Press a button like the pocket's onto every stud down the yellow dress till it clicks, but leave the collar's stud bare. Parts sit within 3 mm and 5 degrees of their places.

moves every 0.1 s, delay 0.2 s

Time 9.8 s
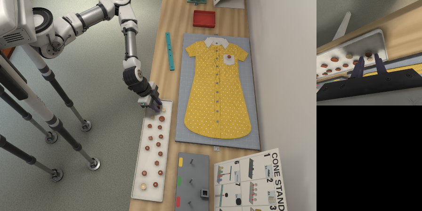C561 R501743381546587486529500596030e457673475

hold
R500500500500500500470
hold
hold
hold
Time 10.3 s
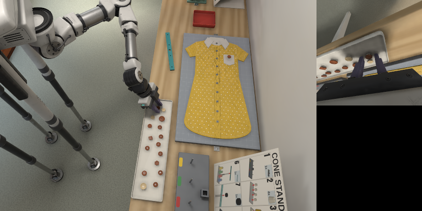C561 R501744381546588486529500596030e457674475

hold
hold
R501498501
R504489505500499500500
R509479510500497500500e496484507
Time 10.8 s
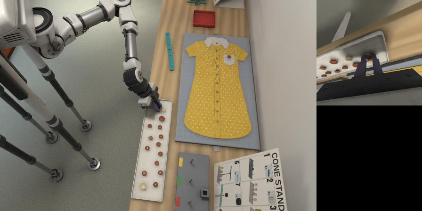C561 R501744381546588486529500596018e457674475

R519475521500496501500
R529476530500495501500
R534481536500495500500e484486515
R535486537500495499500e484488515
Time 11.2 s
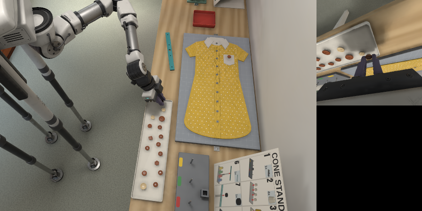C561 R507736387546588488525500597018e454669478

R536490538500495499500e487492511
R537492539500495500500e490496508
R537494539500495500500e491498508
R537496539500495500500e494499505
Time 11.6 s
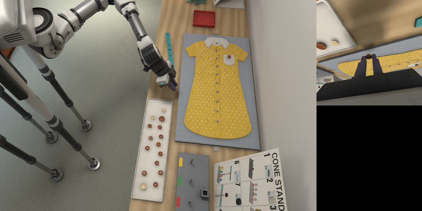C561 R522730404547588492517500599018e448664484

R537497539500495500500e497502503
R537498539500495500500e499502501
R536499539500495499500e500503500
R536500539500495499500e504505497
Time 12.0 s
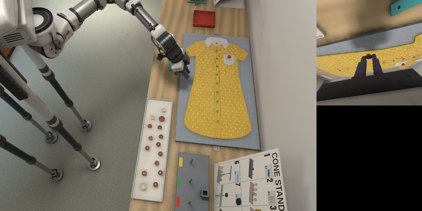C561 R537728421547588495510500599018e446664486

R537500540500495500500e508505494
R537501539501495500500e510506492
R537503538501495499500e512508490
R537504539500495499500e514508488
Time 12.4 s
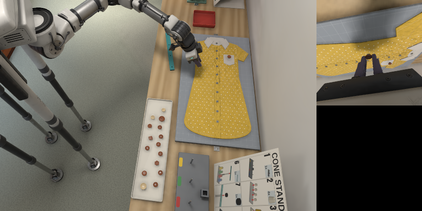C561 R553728438547588498503500600018e447665484

R537505539500495499500
R536505539500495499500
R534507536500495500500
R531508532501496500500
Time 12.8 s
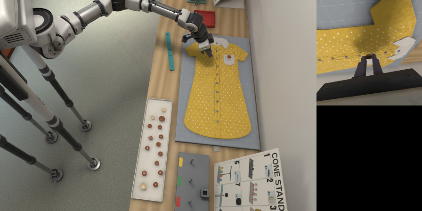C561 R566729453548588501497500600018e453669479

R524508524501497499500e519507478
R517506517501497499500
R509504509
hold
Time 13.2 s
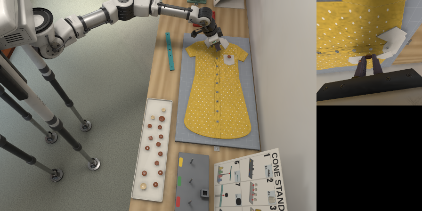C561 R580733467548588504490500600018e461674470

R501500500
hold
hold
hold
hold
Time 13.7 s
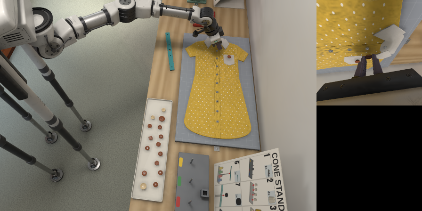C561 R581734469548588505489500599018e463675467

R498506500
R496512500
R497513500
R499510499
hold
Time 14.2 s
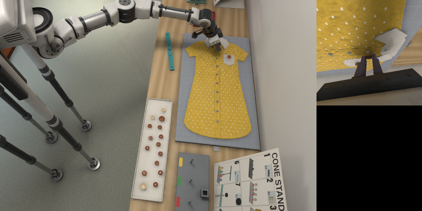C561 R580737469548588505489500599018e462676468

hold
hold
R500503500
R500506500
R500507500
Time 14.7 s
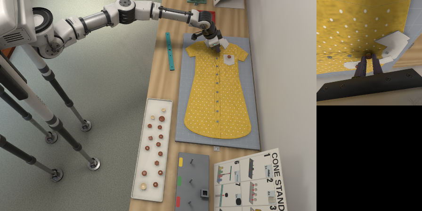C561 R580738469548588505489500599018e462678468

hold
R499502500
R499498500
R499497500
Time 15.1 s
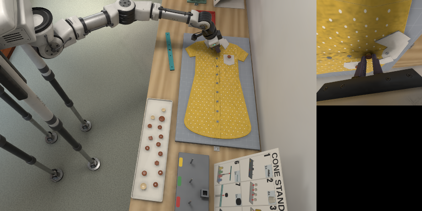C561 R580739469549587505489500599018e462678468

hold
hold
R500499500
hold
hold
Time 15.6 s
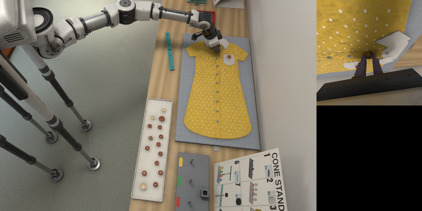C561 R580739469548588505489500599018e462678468

hold
R499499500500500500512
hold
hold
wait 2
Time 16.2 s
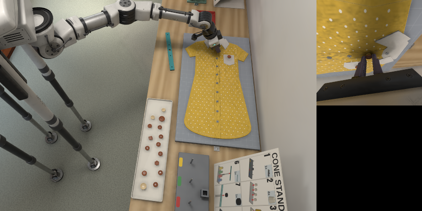C561 R580739469548588505489500599018e462678468

hold
R498497497500501500500
R492487490500502500500
R484479480500504500500
R474480469500505500500
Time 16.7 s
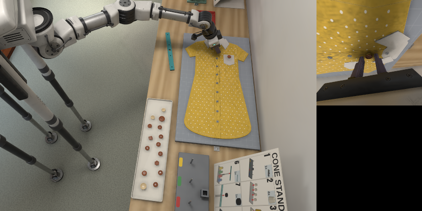C561 R580738468548588505490500599030e462678469

R467485460499506501500
R463489456499506501500e482485521
R463492455500507500500e483485517
R463495455500507500500e486489513
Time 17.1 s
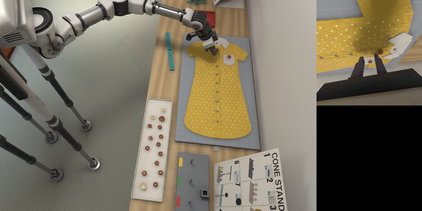C561 R570730456548588502497500600030e455673478

R463496454499507501500e490493509
R463498454499506501500e493494506
R463498454500506501500e495493504
R462499455500507501500e497495502
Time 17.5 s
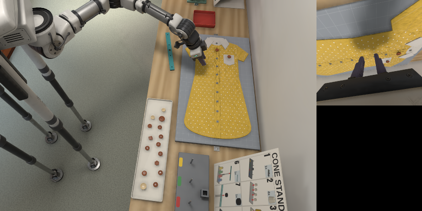C561 R555728437548587497506500600030e449668483

R463500455500507501500e500497500
R463501455500507500500e503498497
R464502454500506500500e506498495
R463504455499506501500e508502493
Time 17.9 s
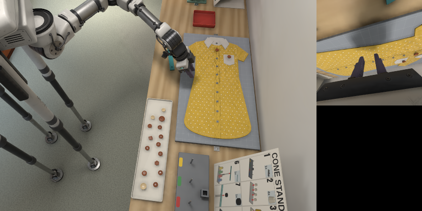C561 R539727417548588493516500599030e447666484

R463503455499507501500e510501491
R463505455500507500500e512502489
R464506455500506500500e516502484
R464507455500506500500e518505481
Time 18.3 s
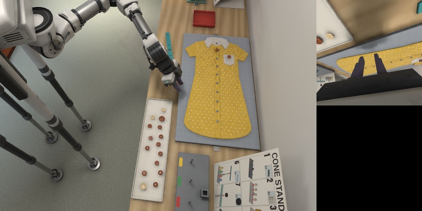C561 R524728398547588488525500597030e451665482

R463507455500507500500e519504480
R463510456500507501500e520509477
R465512458500506501500e522509473
R467515461500506500500e521511471
